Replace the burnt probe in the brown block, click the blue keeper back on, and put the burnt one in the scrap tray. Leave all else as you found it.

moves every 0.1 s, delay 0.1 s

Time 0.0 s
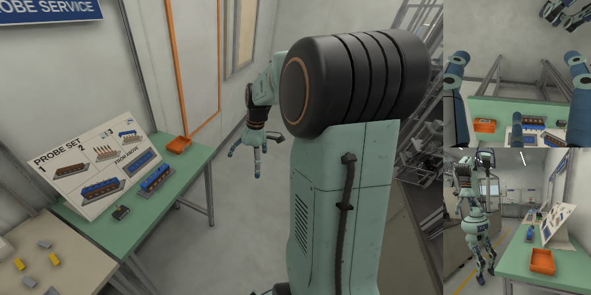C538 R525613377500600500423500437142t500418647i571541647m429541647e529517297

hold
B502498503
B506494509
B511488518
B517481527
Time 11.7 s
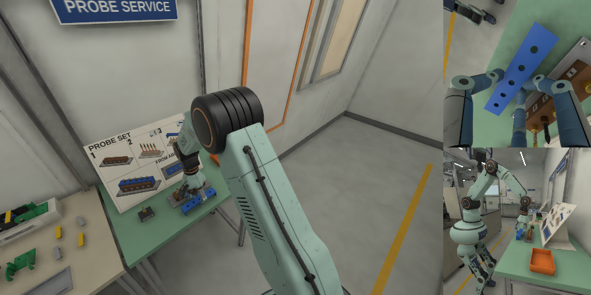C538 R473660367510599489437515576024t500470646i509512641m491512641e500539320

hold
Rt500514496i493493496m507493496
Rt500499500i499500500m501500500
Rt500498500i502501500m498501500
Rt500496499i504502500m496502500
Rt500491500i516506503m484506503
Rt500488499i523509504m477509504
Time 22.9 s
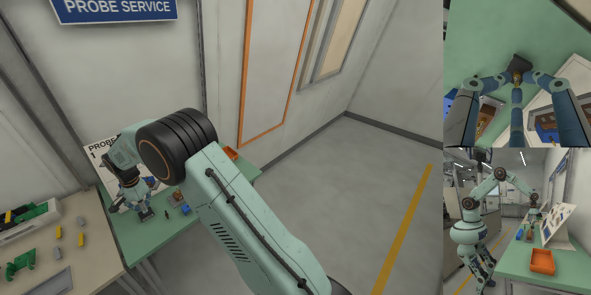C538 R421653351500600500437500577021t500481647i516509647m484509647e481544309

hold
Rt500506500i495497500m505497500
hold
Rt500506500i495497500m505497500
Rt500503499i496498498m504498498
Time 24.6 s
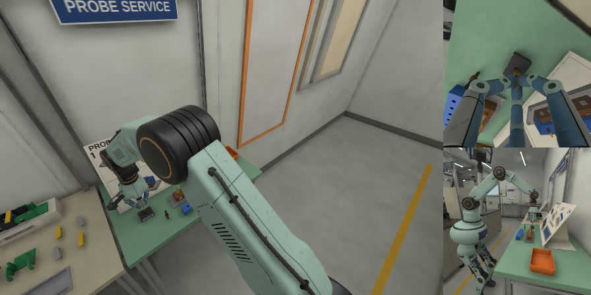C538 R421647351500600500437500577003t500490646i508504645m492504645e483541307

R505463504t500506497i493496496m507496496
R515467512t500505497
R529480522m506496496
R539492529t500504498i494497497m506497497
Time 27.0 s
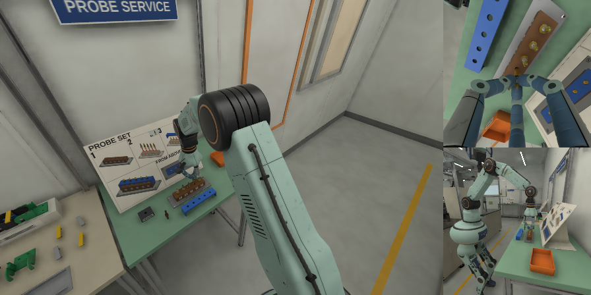C538 R467645385500600500437500577003t500490646i508504645m492504645e503538321

R500504500
R500504500
R500503500
hold
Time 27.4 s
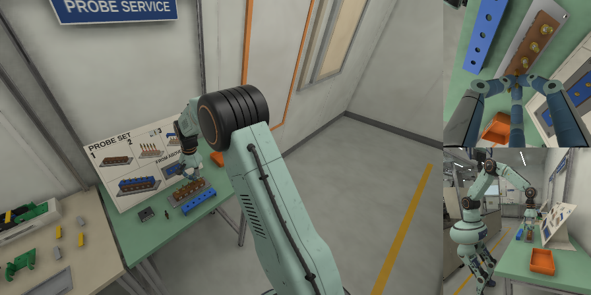C538 R467647385500600500437500577003t500490646i508504645m492504645e503539322

hold
hold
R500505500
R500510500
R500511500
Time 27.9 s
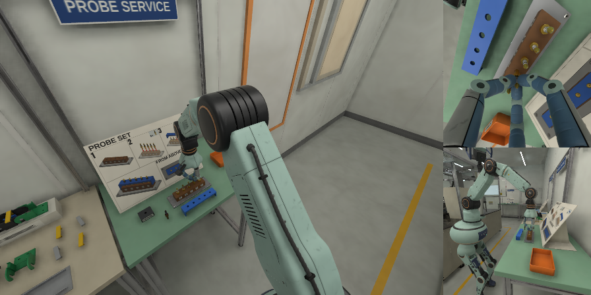C538 R467649386500600500437500577003t500490646i508504645m492504645e502540322

R500508500
hold
hold
R500502500t500503499i496498498m504497498
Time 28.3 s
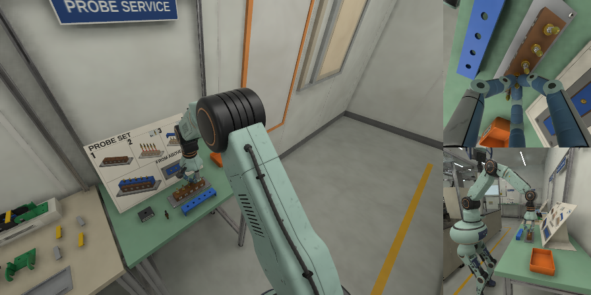C538 R467651386500600500437500577003t500490646i508504645m492504645e502540323

Rt500501499i498499499m501499499
Rt500499500i501501500m499501500
Rt500497500i503502500m497502500
Rt500495500i505503500m496503500
Rt500494500i506503500m494503500
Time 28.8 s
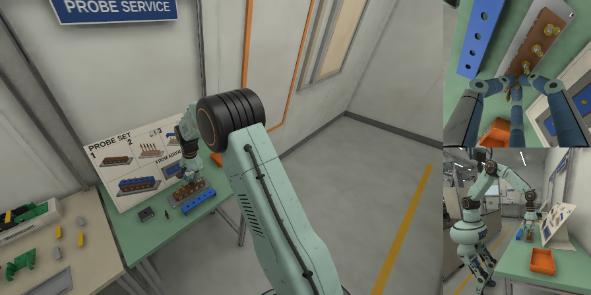C538 R467652386500600500437500577009t500487646i511506645m489506645e502541323

Ri504503501m496503501
Rt500497501i503502501m497502501
hold
hold
R500490500t500488500i511506500m489507500
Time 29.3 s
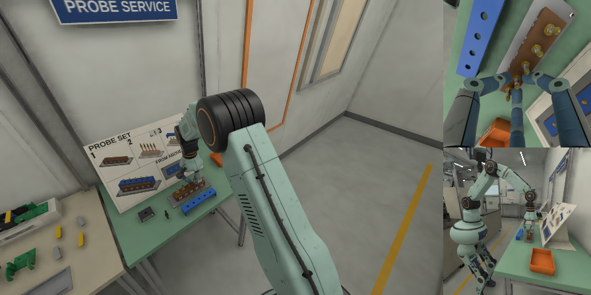C538 R467652386500600500437500577019t500482647i515509646m485509646e502541323

R500480498t500481500i517510501m483510501
R503475492i515509500
R505477484
R509486473m496502500
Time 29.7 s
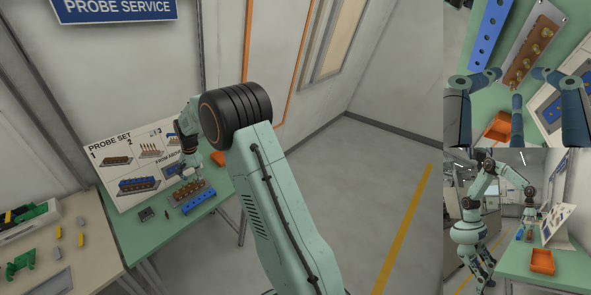C538 R468642382500600500437500577055t500464647i530518647m470518647e504535318

R512498465
R511510468
R509519475
R505522487
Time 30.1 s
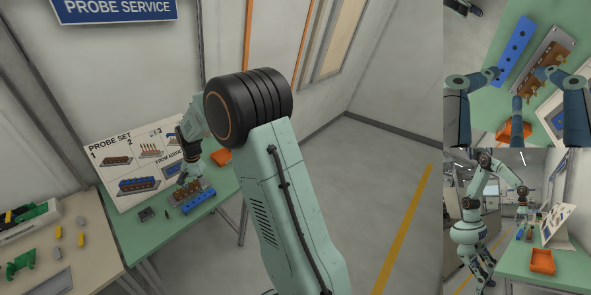C538 R472646369500600500437500577058t500463647i532519646m468518647e507529311

R502520496
R500512499
R500504500
hold
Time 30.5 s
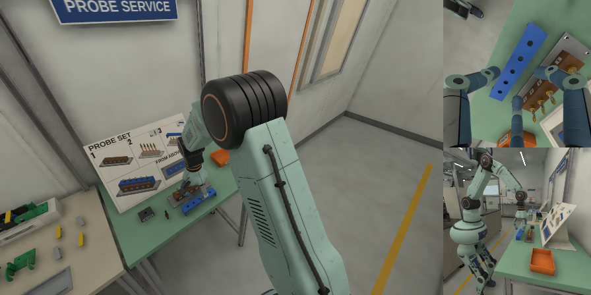C538 R473651367500600500437500577058t500463647i532519646m468518647e506530313

hold
R500508499
R500516499
R500518499
